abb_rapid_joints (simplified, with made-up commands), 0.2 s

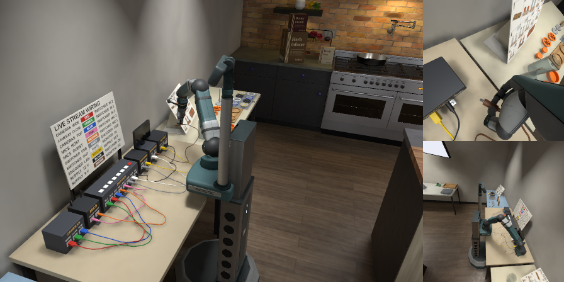R joints 47 33 88 56 32, 446 -369 1010, -8 55 -83, 18 -81 -56, 1, tips 18 34 106, 18 56 108, 7 45 62. Torso joints 647. Base. Camera -487 1522 2043, 30 -83 -48, -93 -36 3
MoveAbsJ [47.0,33.0,87.7,55.9,31.8], v10, fine, tool0;
g_MoveTo 1.2;
Set_thumb [17.5,34.4,106.1];
Set_index [18.5,56.2,108.2];
Set_middle [6.5,45.0,62.4];
Set_torso [647.2];
Set_base [0.0,0.0,0.0];

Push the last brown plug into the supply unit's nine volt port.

MoveAbsJ [46.9,32.8,88.7,54.7,32.9], v30, fine, tool0;
g_MoveTo 0.5;
Set_thumb [18.4,41.6,102.9];
Set_index [19.5,49.0,104.1];
Set_middle [6.6,45.0,62.8];
Set_base [0.1,0.0,0.0];
